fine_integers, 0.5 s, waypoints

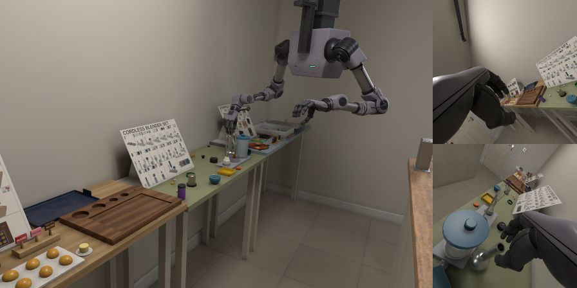R 322 -333 942, 0 0 -100, 87 49 0, 35, tips 15 22 124, 23 71 125, 5 72 125, -11 40 66, -27 37 60. L 370 281 1144, 67 -2 -74, -72 22 -66, 40, tips 15 -19 124, 23 -74 125, 5 -75 125, -13 -75 122, -34 -75 109. Base. Camera 1479 1340 1393, -51 -82 -26, -85 52 6
32164,-33342,94249,15849,27121,26,3493,1520,2194,12423,2267,7139,12527,500,7236,12496,-1130,4011,6628,-2698,3734,6004,37002,28087,114447,-15613,19649,-6196,4045,1515,-1897,12410,2294,-7426,12536,500,-7458,12531,-1325,-7469,12176,-3393,-7501,10948,0,0,0

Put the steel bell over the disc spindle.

32083,-33153,91412,15837,27111,65,2096,1527,2925,12450,2142,6277,12550,500,6529,12497,-1132,4012,6660,-2704,3759,6037,37015,28048,114448,-15612,19652,-6210,4028,1523,-1889,12408,2271,-7384,12532,500,-7398,12529,-1356,-7508,12175,-3402,-7521,10952,-5,-6,-1
